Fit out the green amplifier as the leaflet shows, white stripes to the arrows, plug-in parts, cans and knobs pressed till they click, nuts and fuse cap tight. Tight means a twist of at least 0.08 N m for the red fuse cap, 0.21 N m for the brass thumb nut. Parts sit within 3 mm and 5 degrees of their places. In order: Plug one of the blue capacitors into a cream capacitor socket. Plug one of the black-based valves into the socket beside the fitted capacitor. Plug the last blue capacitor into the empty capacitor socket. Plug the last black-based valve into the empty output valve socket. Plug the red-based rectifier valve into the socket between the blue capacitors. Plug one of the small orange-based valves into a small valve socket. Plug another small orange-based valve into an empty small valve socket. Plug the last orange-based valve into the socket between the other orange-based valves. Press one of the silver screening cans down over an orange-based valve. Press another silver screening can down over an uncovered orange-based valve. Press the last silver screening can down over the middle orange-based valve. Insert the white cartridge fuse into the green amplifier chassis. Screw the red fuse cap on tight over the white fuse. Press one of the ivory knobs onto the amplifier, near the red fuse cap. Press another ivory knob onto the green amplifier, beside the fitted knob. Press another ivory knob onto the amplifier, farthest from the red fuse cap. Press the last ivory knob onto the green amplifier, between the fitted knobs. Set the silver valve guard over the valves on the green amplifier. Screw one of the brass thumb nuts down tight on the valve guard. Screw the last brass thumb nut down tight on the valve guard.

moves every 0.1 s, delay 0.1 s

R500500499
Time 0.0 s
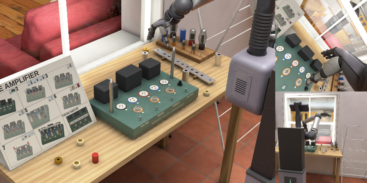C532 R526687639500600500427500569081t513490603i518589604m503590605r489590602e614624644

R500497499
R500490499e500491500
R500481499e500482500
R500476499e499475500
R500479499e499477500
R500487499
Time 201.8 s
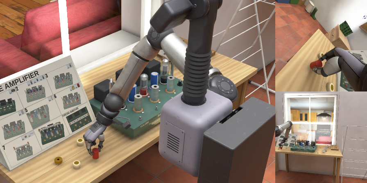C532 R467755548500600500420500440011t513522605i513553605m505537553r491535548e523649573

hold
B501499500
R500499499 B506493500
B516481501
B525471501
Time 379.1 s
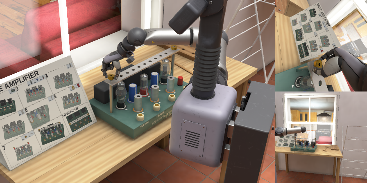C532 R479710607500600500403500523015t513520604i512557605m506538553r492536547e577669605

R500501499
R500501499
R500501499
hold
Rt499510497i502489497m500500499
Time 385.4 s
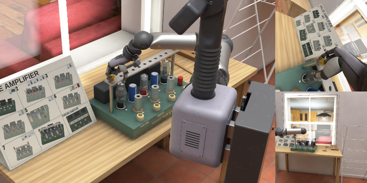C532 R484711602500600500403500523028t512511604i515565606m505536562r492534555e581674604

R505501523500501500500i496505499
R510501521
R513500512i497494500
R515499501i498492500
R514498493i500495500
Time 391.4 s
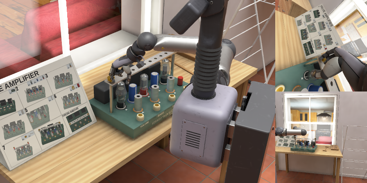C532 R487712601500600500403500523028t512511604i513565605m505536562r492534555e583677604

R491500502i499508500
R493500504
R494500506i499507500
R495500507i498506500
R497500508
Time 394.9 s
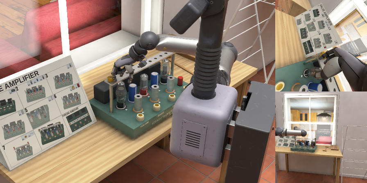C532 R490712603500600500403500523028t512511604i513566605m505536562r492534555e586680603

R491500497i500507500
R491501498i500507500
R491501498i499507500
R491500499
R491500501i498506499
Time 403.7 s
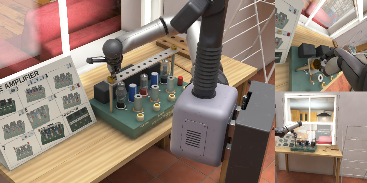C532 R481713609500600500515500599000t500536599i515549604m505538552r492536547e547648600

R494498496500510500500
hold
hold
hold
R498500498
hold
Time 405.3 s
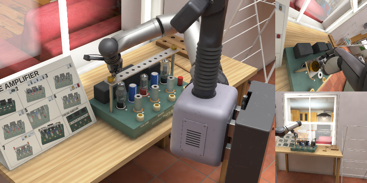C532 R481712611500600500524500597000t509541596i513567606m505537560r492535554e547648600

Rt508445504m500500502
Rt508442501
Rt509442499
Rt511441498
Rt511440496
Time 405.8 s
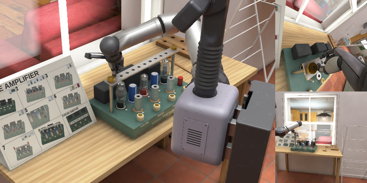C532 R482711612500600501525499597005t510536601i513569606m505537563r492534556e547647600

Rt510441496
Rt512442496
hold
Rt513443496
Rt513444497
Rt514445497
hold
Rt514446497
Rt514447498
Rt514448498
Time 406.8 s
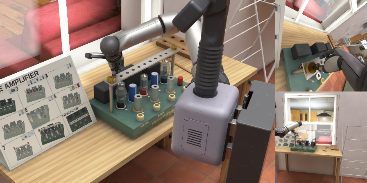C532 R483711612500600501525499597004t511536602i513569606m505537563r492534556e547647600

Rt512449498
Rt512449499
Rt510450499
hold
Rt510451500
Rt509451500
Rt507452500
Rt506452501
Rt505452501
Rt505453501
Rt504453501
Rt503454501
R492504488t502455502
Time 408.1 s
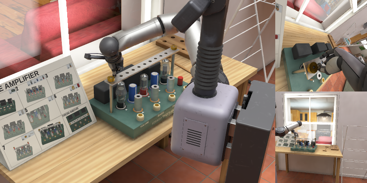C532 R482711611500600501525499597003t509537599i513569606m505537563r492534556e547648600

hold
Rt503456503
hold
hold
Rt504457503
hold
Rt504458503
hold
Rt504459504
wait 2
Rt505460504
Rt506459505
Rt505460505
Rt506460505
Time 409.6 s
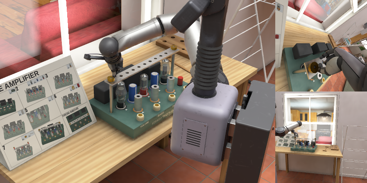C532 R482712611500600500524500597003t508537596i513569606m505537563r492534556e546648600

Rt506461505
hold
Rt505462505
Rt506463506
Rt506463506
Rt507463506
hold
Rt508462506
hold
Rt509462506
Rt509462506
Rt510462506
R492502490500498500500t511462506
R490502488500487500500
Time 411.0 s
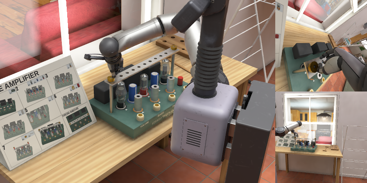C532 R482712611500600500524500597003t509537595i513569606m505537563r492533556e547648600

R487501486500473500500t512462506
R486501484499461500500
R486501483499455500500
R487502482500453500500t514462506
R488502482500452500500t514462506
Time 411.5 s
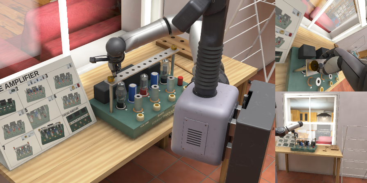C532 R480712611501600500484500599003t506537595i513569606m505537563r492533556e556650602

R490502482500452500500
R492503483499452500500
R492505485499452500500t523470504
R495502495500453501500t505497502
R499501500500453501500t495508503
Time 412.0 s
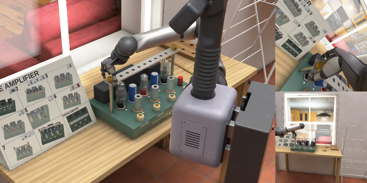C532 R476712604502600500425501567040t521501601i513569606m505537563r492533556e569659605

R499500499500455501500t492510502
R498499497500467501500t494506501
R498499497500481501500
R499499498
hold
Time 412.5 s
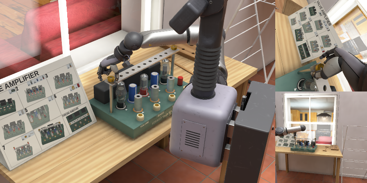C532 R476713604500600500403500524030t513510604i513569606m505537563r492533556e574664605

R500499499
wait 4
R500500498
hold
hold
hold
Rt500502500i500497500
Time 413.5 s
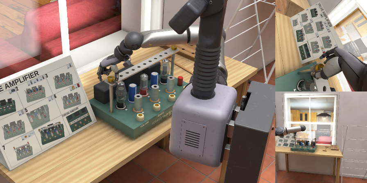C532 R476713604500600500403500524030t512510604i513569606m505537563r492533556e574664605

Rt500504500i500495500
Rt500504500
Rt500504500i500495500
Rt500504500i500494500
Rt500504500i500494500
Rt500504500i500494500
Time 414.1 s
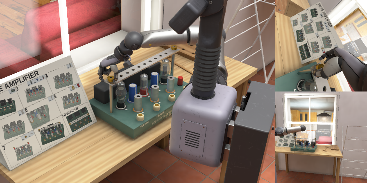C532 R476713604500600500403500524021t513516604i513561606m505537563r492533556e574664605

Rt500504500i500494500
Rt500504500i500494500
Rt500505500i500494500
Rt500505500i501493500
Rt500500499i501493500
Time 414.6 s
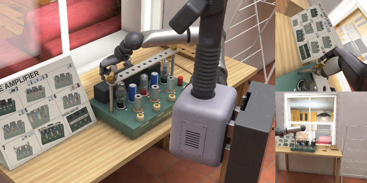C532 R476712604500600500403500524013t513519605i513553606m505537563r492533556e574664605

Rt500499500i501493500
Rt500502499i501494499
Rt500510499i501493497m500500499r500500499
Rt501520495i502486492m500500497r500500498
Rt502523493i503484491r500500497
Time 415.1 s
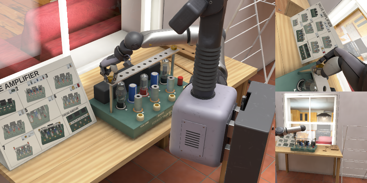C532 R476712604500600500403500524005t513522604i515542604m505537562r492534555e574664605

Rt502523491i501485491m500500497
Rt502523490m500500497r500500498
R497499501t502525489i502488492r500500498
Rm500500497r500500498
Rt499500501i498512506m500500505r500500504
Rt500507499i499508504m500500505r500500504
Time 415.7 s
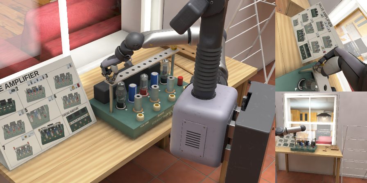C532 R477713604500600500403500524000t513527604i516532600m505537557r492534551e574665605

Rt501519494i500497498m500500502r500501501
Rt503529488i503484489m500500497r500500497
Rt503530486i504483488m500500497
Rt502527487i504483489m500500497r500500498
Rt498502501i499508504m500500504r500500503
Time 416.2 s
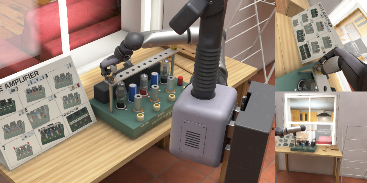C532 R477713604500600500403500524000t515530604i515536601m505537558r492533552e574664605

Rt498505501i499506504r500500504
Rt498506500
Rt498507498i499500500
R499500500t499518493i502487494m500500498r500501499
Rt501527487i505477487m500500497r500500497
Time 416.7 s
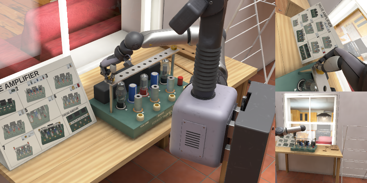C532 R477712604500600500403500524000t515532605i514542605m505537562r492534555e574664605

Rt501530485i505474484
Ri505474484m500500497r500500498
Rt501528485r500500498
Rm500500497r500500498
Rt501526485r500500498
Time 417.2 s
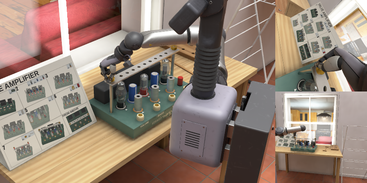C532 R476712604500600500403500524000t516535604i514541605m505537557r492534551e574664605

Ri506475484m500500497r500500498
Rt500525485r500500498
Rt500523485i506476484m500500498r500500498
Rt498514491i503484491m500500501r500501500
Rt496492499i500507500m500500504r500500503
Rt495472501i498527502m500501506r500499505
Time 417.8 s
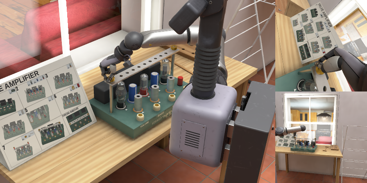C532 R476712604500600500403500524000t517537601i515542604m505537556r492534550e574664605

R500499498t496468502i497532503m500500505r500499505
Rt496471501m500500504r500500504
Rt498487500i499509500m500500502
Rt499498500i500501499
Rt500503501i500498499
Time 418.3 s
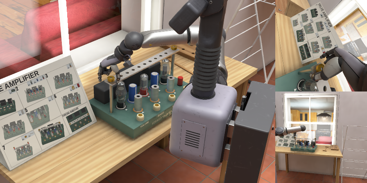C532 R477712604500600500403500524038t513505604i512573607m505537562r492534555e574664605

hold
Rt500503500i500499499
Rt500502500i501499499
hold
Ri500499500
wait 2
Rt500501501i500499500
hold
Rt500501500
hold
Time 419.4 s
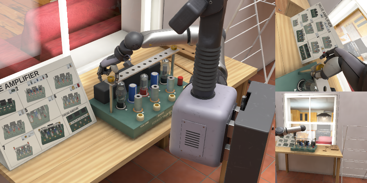C532 R476712604500600500403500524030t513510604i512569605m505537562r492534555e574664605

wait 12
R503500503
R505499508
R507499511
R508499510
R506499506
hold
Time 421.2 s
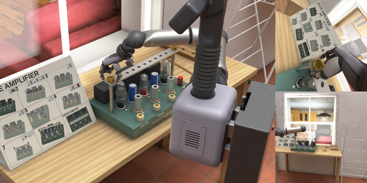C532 R479712607500600500403500524030t513510604i512569605m505537562r492534555e577667605

hold
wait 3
Rt500505500i501495500
hold
Rt500505500i500495500
Rt500504500i500495500
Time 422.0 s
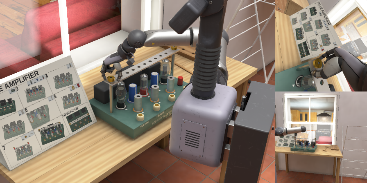C532 R479712608500600500403500524024t513514604i513564605m505537562r492534555e577668605

Rt500504500i500495500
Rt500504500i500495500
Rt500504500i500495500
Rt500504500i500497500
Rt500504500i500500499
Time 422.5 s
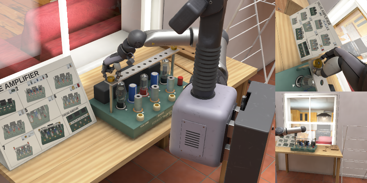C532 R479712608500600500403500524017t513519604i513559606m505537562r492534555e577668605

Rt500504500
Rt500509498i501488497m500500499r500500499
Rt501519494i503476493m500500497r500500498
Rt503527489i505469488r500500497
Rm500500497
Rt503528489m500500497r500500498
Rr500500498
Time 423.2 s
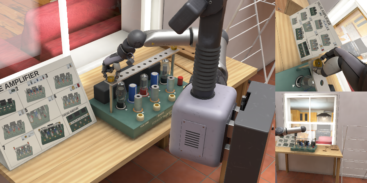C532 R479712608500600500403500524012t513522604i512556605m506537558r492534553e577668605

Rm500500497r500500498
hold
Rm500500498r500500498
Rm500500498r500500498
hold
hold
Rm500501499r500501499
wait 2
R500499500500509500500
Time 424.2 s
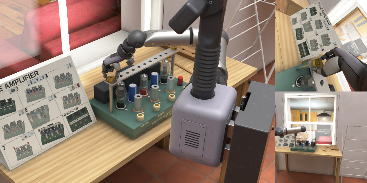C532 R479712608500600500403500524012t513523604i512556605m506538553r492534548e577668605

R500499500500519500500r500501499
R500499499501527500500
R500499500501530500500
R500499500501531500500
R501499501500532500500
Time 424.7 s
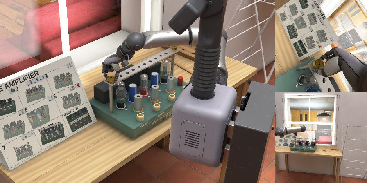C532 R479712607500600500413500549012t508523604i513556605m506538553r492536547e574664605

R501499501500532500500t510528489r500501500
R502499501500531500500t513528489
R502499501501526500500
R502499500500519500500t516528488
R499499497501514500500i504475489
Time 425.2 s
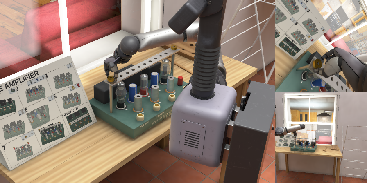C532 R480712609500600500440500580010t507524604i513553605m506538553r492537547e567657605

R498499496500511500500
R498498496500511500500t514527489
R498498496500511500500
R498499496500517500500
R497499496500522500500t516527488
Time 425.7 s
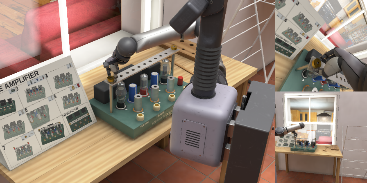C532 R480712609500600500454500589009t506524603i515554605m506538553r492537547e563654604

R497499496500522500500
R497498496500518500500t519527488
R496498496500513500500
R493498496500511500500t508525490i504473487
R492498496500510500500
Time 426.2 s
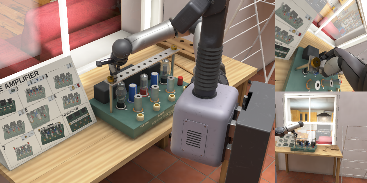C532 R481713609500600501478499598004t508528602i514551604m506538553r492537547e556650602

R492498496499511500500
R493498495499516500500
R493498495500522500500
R493498495500527500500
R493498495500528501500e475496493
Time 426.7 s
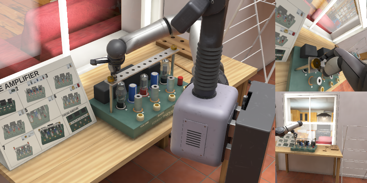C532 R481713609501600501501499600000t502533601i514549604m506538553r492537547e549647600

R494498495500521501500e482500496
R494498495e490501498
hold
Rt514515494
hold
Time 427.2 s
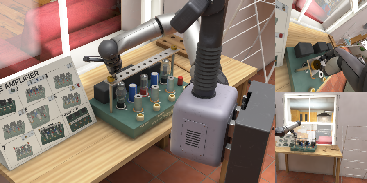C532 R481713609500600501524499597000t500537599i515549604m506538553r492537547e545647599

hold
R498500498500500500500
hold
hold
hold
R499500499500500500500
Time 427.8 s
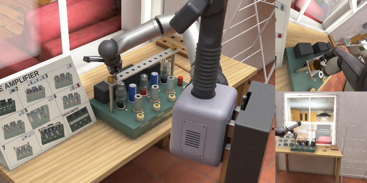C532 R481713609500600502524498597000t500538599i515547604m506538553r492537547e546647599

hold
Rt509508497i503477488
Rt507505499i503480489
Rt507506498
Rt506507497i504480489
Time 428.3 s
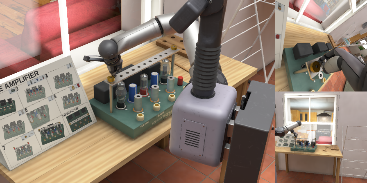C532 R481713611500600502525498597000t508547596i515542603m506538553r492537547e546647600

R498499493t506506496
Rt505500499i503486493m500499501r500499501
Rt504483504i501505501m500497504r500499504
Rt501467506i500524504m500499507r500498507
Rt503463506i500528504m500500505r500498506
Rt502458507m499500505r500499504
Rt504456507i499509500m499500504r500500502
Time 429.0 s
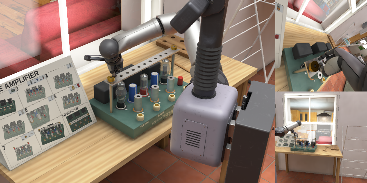C532 R482712611500600502525498597003t508537595i514567607m505537559r492534554e547647599

Rt507454506i499502499m500500503
Rt510451504r500500501
Rt513448501
Rt514445498
Rt516447498i499499499
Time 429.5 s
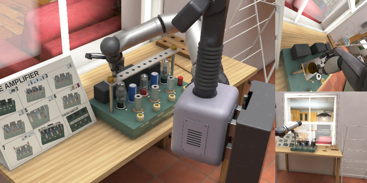C532 R483711612500600503525497597009t509531601i513569606m505537562r492534556e547647600

Rt516449497
Rt515451496
Rt515452497
R490508488t516453497
Rt516454497
Rt515454498
Rt514455498
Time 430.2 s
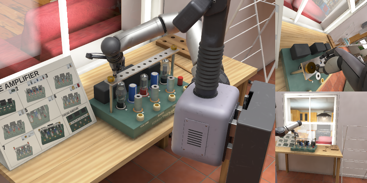C532 R483711612500600503525497597008t511532602i512568606m505537562r492534556e547647600

Rt514456498
hold
Rt513457499
Rt510458500
Rt509459501
Rt508459501
Rt508460501
Rt507461501
